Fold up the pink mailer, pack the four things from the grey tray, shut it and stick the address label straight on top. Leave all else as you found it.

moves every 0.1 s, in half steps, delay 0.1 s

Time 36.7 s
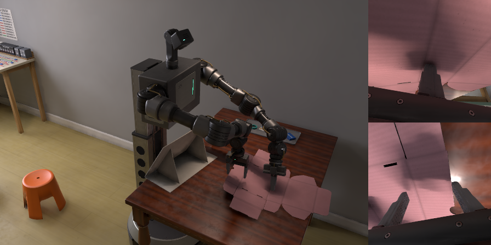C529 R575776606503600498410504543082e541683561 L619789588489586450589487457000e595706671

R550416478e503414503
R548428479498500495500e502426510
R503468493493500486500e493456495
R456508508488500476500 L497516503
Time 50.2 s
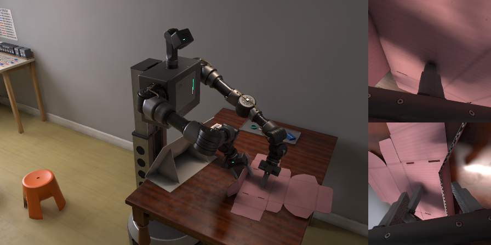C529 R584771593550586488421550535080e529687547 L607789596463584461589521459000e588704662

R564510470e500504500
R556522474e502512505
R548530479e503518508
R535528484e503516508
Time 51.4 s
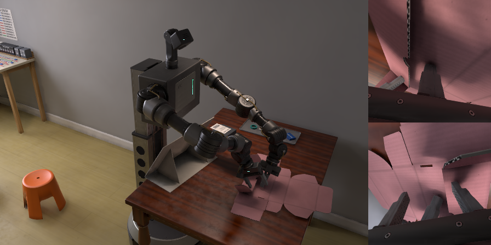C529 R600779586549586489421550536080e530692549 L607789596463584461589520459000e588704662

R507522494
hold
hold
hold
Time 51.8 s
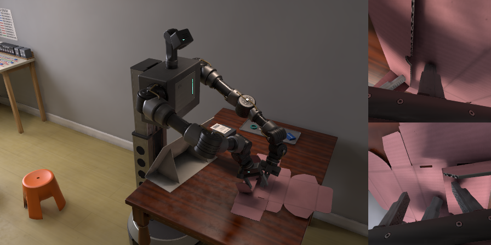C529 R601780586549587489421549536080e531693550 L607789596463584461589520459000e588704662

hold
R494490500
R482464506
R467454512
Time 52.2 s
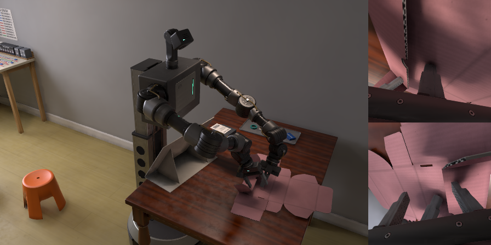C529 R599777586549587489421549535080e530692549 L607789596463584461589521459000e588704662

R458450517e495464485
R458448517e500458489
R464448513500498500500e499458491 L497518501501500498540
R472468495497490503500 L496506500498498499540e519504521
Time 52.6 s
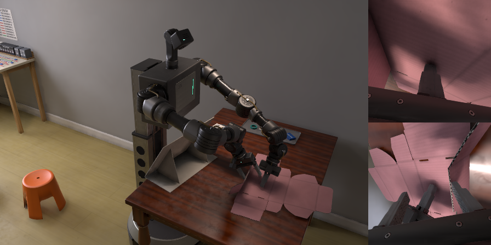C529 R591766590550586489421551535080e529684546 L607789596463584461589521459000e588704662

R478488476493480506500 L490490498496498498540e544504551
R480496466490474509500 L489478495491500496540e556512579
R479496461488470508500 L490480494480500492540e552536599
R483496463486468507520 L486486492470498488540
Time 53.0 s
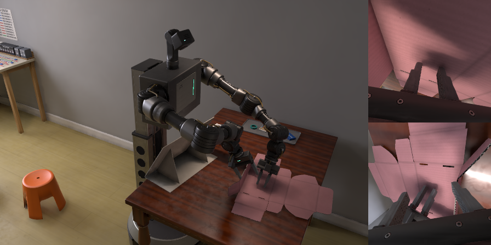C529 R586763585548587491415548519080e525679541 L605786595465583456590516459036e596705671

R495498465486466507500 L484490491469498487540
R509502467487466510500 L485496494472498490540
R524506469487466510500 L492510494483498495538
R536508471488466508500 L499522497
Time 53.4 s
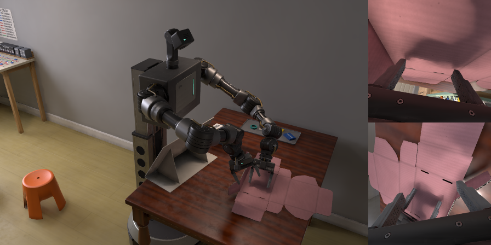C529 R586763577544590494410543492100e520677536 L601785594472575440591500459094e602716691

R540508471486466507500 L500522500
R541508474486466507500 L499518502
R545508475486466507500 L499514502501500503500
R545508475486466507500 L499516502
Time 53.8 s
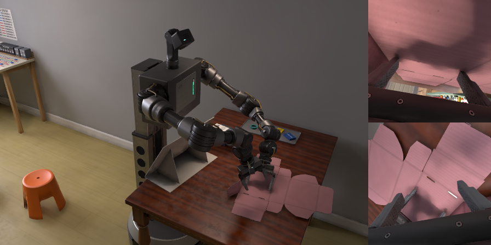C529 R594764571539592496413536465100e522676538 L601789593472574439591500459110e600719692

R546510473486466507500 L499520502503500503500
R546512473488468508500e534488533 L499524502
R545514475487466510500e538492539
R545516475485466509500e535500541 Le493508491
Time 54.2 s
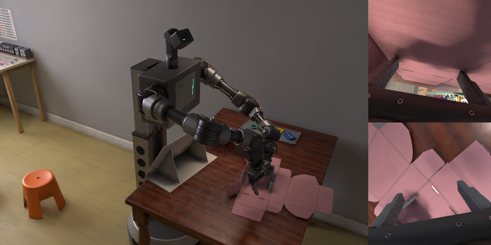C529 R604766566535594496424526441100e529674545 L601789593472573438591500459109e600719691

R543520479486466507500e536504543
R541526480486466507500e537510548
R537536483488468508500
R538542486487466510500
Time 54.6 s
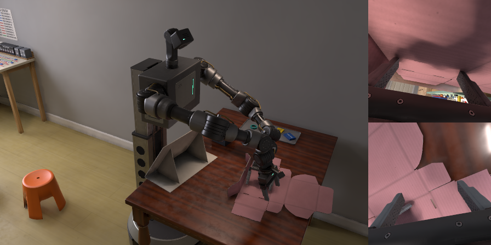C529 R612771562530595495441514421100e537675554 L601789593472573438591500459109e600719691

R536542487485466509500
R530538491487472505500e526546556
R518524494492484503500
hold
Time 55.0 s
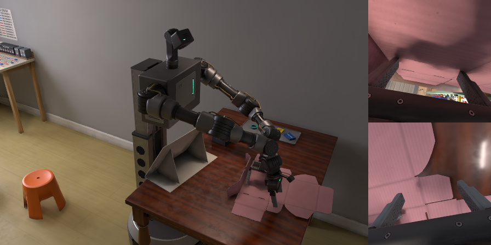C529 R619778560525596493459504409100e545684568 L601789593472573438591500459109e600719691

R502504494500500500500
R502504496
R503512497
R507538494
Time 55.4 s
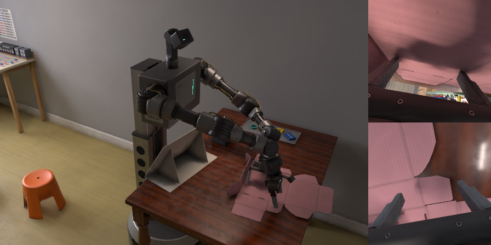C529 R619779559525596493460503408100e545685569 L601789593472573438591500459109e600719691

R506558492
R504550495
R504532495
R505522498
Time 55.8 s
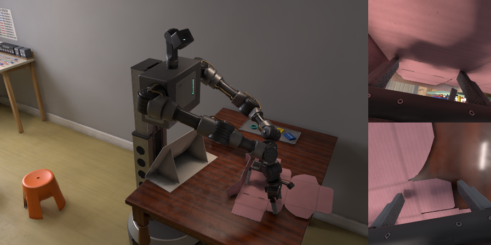C529 R619788559525596493460503408100e546693574 L601789593472573438591500459109e600719691

R503516499
R505510504
R507506509e503510514
R508504512
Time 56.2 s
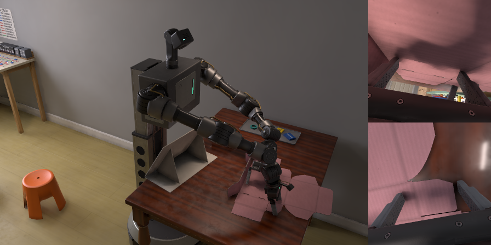C529 R619790559525596493460503408100e546696577 L601789593472573438591500459109e600719691

R508504508
hold
R506502502
R505494504
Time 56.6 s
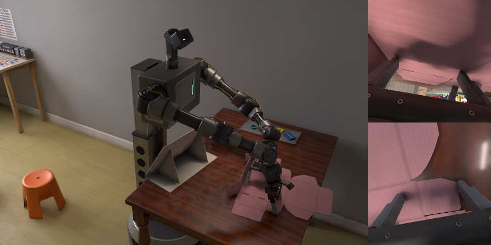C529 R620790560525596492460503408101e547698580 L601789593472573438591500459109e600719691

R507482505
R509468510
R511460515
R514458523
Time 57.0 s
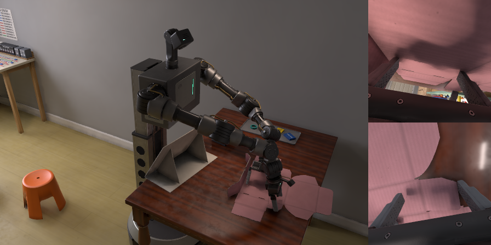C529 R620784561525596492460502409101e547693577 L601789593472573438591500459109e600719691

R518462529
R519468534
R512480518507498499460
R490494468518494492500
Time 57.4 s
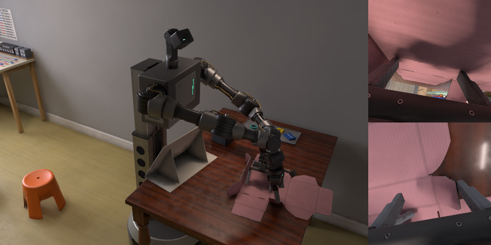C529 R623776568525596492460503408100e548686576 L601789593472573438591500459109e600719691

R472508428529492488500
R468524422534490486500
R477538445534490486500
R490544472534490486500
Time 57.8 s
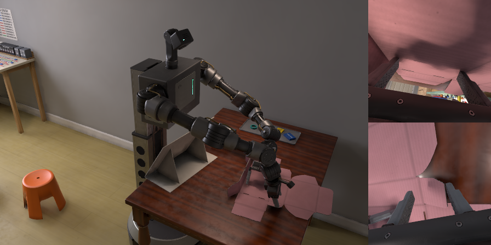C529 R617778555534593513467525409060e539687559 L601789593472573438591500459109e600719691

R500540496531490487500
R508524516531492487500
R514504530526492489500
R516484530514496493500
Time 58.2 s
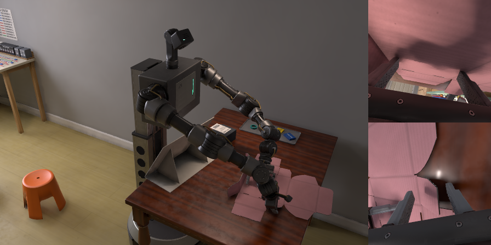C529 R617784556541583537477549416060e535698557 L601789593472573438591500459109e600719691

R518476529501500498500
R520478530487504505500
R520486534478508512500
R521490537470510516500
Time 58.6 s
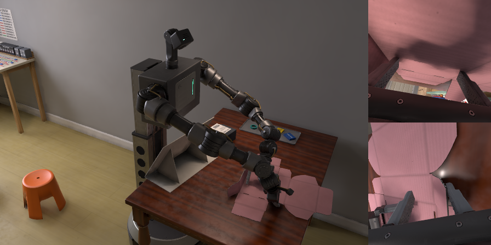C529 R620779563541585534476546414060e535695556 L601789593472573438591500459109e600719691

R521496537468508515500
R521502533468508515500
R515508521465510516460
R503510499465510516460
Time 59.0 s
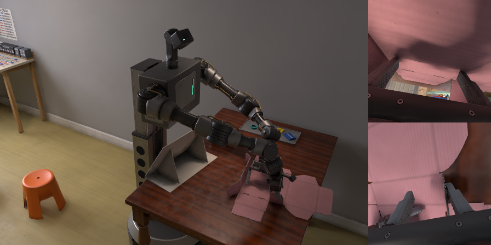C529 R624778571532594510466521408060e543689566 L601789593472573438591500459109e600719691

R492510477470508514460
R492508473479506509460
R494504478489504506460
R496504483495502502471
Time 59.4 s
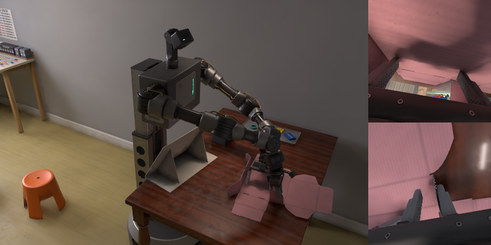C529 R623779567525596491460501408022e548688578 L601789593472573438591500459109e600719691

R498504488
R500504494
hold
hold
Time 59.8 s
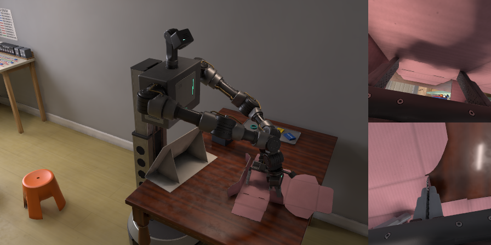C529 R622778566524596489459500409002e548688577 L601789593472573438591500459109e600719691

R494502500495500491500
R488496504489500478507e457488404
R475490507490498472500
R467490512492498473500
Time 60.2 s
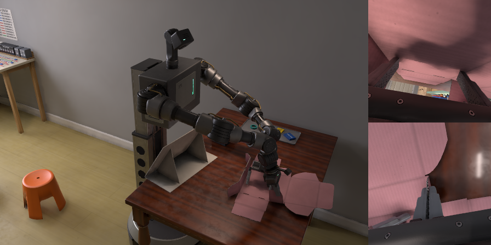C529 R620777566536592482459498409002e544686567 L601789593472573438591500459109e600719691

R458494517492500477500
R455500520492500484507
R453506519496498490500
R453516519
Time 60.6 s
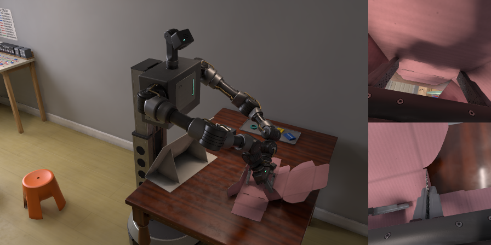C529 R612775570552582476459499409003e535685553 L601789593471573438591500459109e600720691

R455526520504500506500 L501518498
R457532519506500516500 L502508496504498500497
R472526510 L494496498
R487518505 L488480502503500499500
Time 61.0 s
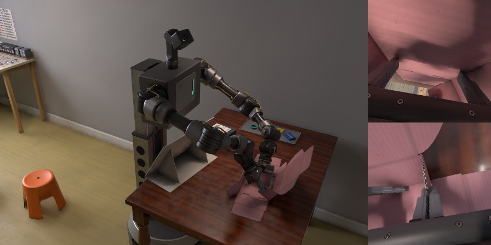C529 R603778574549584478459500409003e532687550 L601788593472574438591500459107e600719691

R490524502503500508500 L489468515501500498497
R490532504503500508500 L497466527
R488540504502500510500 L502482522500500500497
R488542502502500510500
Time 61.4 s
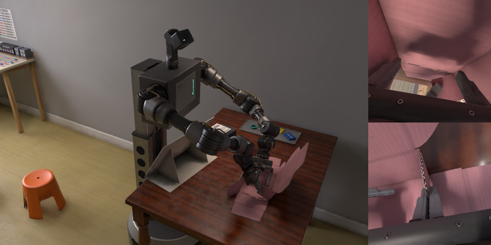C529 R601781575547586479459500409003e532688550 L600782597473574439591499459100e603719697

R491542501503500508500 L501502498501502503497
R489540500503500508500
R492534499 L503502499500500500497
R496524498 L502502501
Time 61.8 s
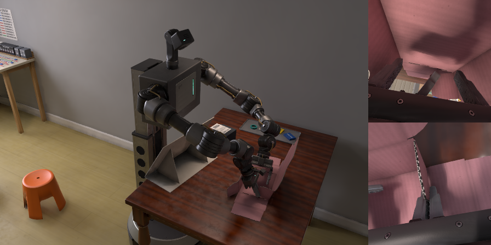C529 R599787576543588481459500409003e532692551 L600782597472574439591500459094e603718697

R499520497 L502502501500500500497
R502520496
R502516496 L501502498500500500497
hold
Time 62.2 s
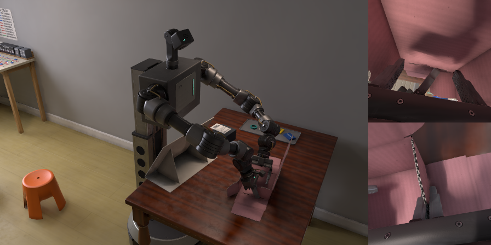C529 R599789576542589481459500409003e532694552 L600782597473574439591500459088e603719698

L503504499500500500497
hold
L503502499500500500497
hold
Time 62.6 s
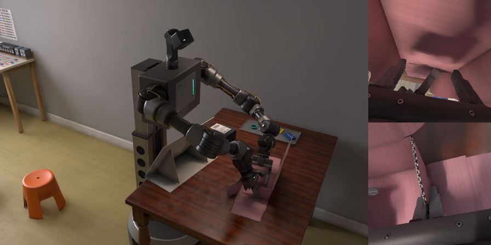C529 R599789576542589481459500409003e532694552 L600782597473574439591499459082e603719698

L503502497502500501497
L503504497
L503504497500500500497
hold
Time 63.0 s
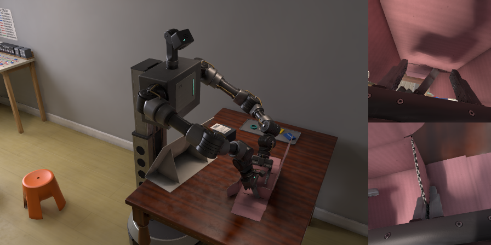C529 R599789576542589481459500409003e532694552 L600782597473575439591500459076e603718697

L503502499500500500497
hold
R502514496501500503505 L503508499500500500496
L503522499
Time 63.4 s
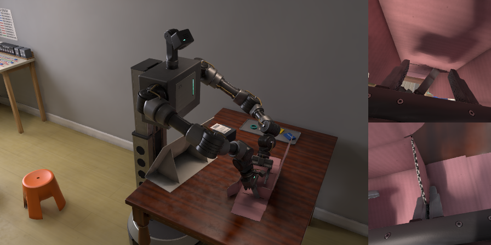C529 R599789576542589481459500409003e532694552 L600782597473574439591499459069e603719697

L503530499
L503526499
R502512496 L501520498
R502506496e505494504 L501518498
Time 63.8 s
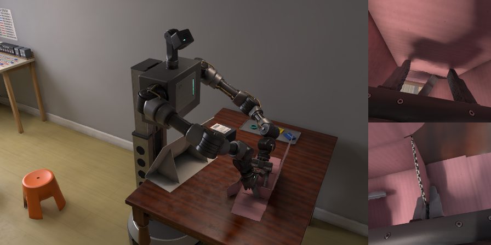C529 R599789576542589481459500409003e532694552 L600787597473574439591499459069e602720697

R504498495500500500500 L503516499
R507490494497500497500 L503518499
R511480494495500491500 L502520501
R514474493494500489500
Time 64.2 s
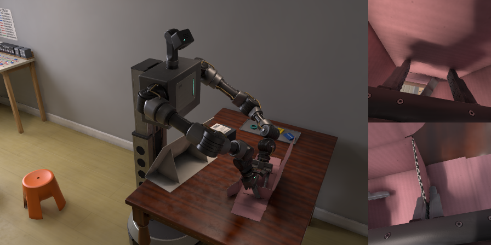C529 R599788576543588481460500409003e533692552 L600789597472574438591500459070e601721696

R516474492496500490500
R518476492497500492500 L502520501503498499500
R519478491496500494500
R519480491
